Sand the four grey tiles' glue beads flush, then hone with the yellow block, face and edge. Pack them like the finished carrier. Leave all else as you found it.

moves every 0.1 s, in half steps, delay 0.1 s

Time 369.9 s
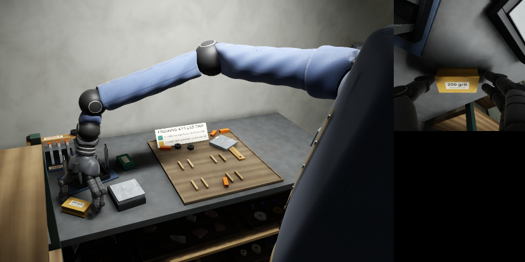C527 R409691477489594467594498465106t500435676i515564678m485563678e517573537

R502480502
R505456505
R505438509i500501500
R507436509i500503500
R503454508
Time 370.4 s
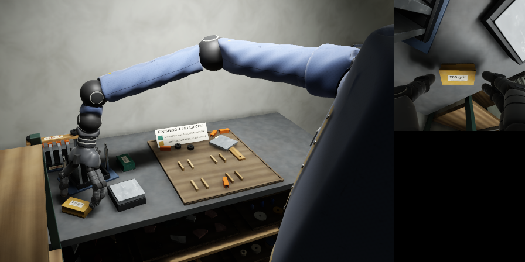C527 R410679479488594467594499465105t500435676i515562678m485563678e520567540

R502480502
hold
R499498496i500501500
hold
hold
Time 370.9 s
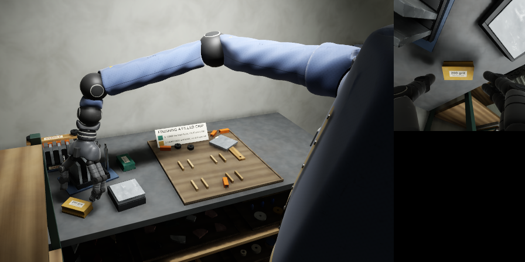C527 R410678479489594467594499465106t500435676i515563678m485563678e520566540

hold
R501496496
R501496496
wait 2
R528484498496516499500t500506500i500494500m500494500
R559468499491536497500t500513500i500488500m500488500e571504554
